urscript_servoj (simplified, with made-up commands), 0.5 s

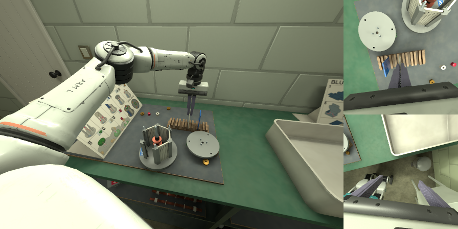R joints -12 130 27 103 -49 91 -153, 384 -348 289, 0 0 -100, 0 -100 0, 128. L joints 107 22 -119 53 -63 82 47, 611 225 119, 0 0 -100, -35 94 0, 3. Torso joints 367. Head 32 38. Camera 143 46 489, 67 42 -62, 53 -85 0
right: servoj([-0.2039, 2.2761, 0.4677, 1.7955, -0.8576, 1.5806, -2.6692])
right: rq_move(0)
left: servoj([1.8716, 0.3762, -2.0831, 0.9315, -1.1077, 1.4351, 0.8125])
left: rq_move(248)
set_torso([0.367])
set_head([0.5622, 0.6628])

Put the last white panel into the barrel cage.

right: servoj([-0.2028, 2.2754, 0.4673, 1.7963, -0.8579, 1.5808, -2.6691])
left: servoj([1.8862, 0.3742, -2.0777, 0.9254, -1.1039, 1.4544, 0.8099])
left: rq_move(255)
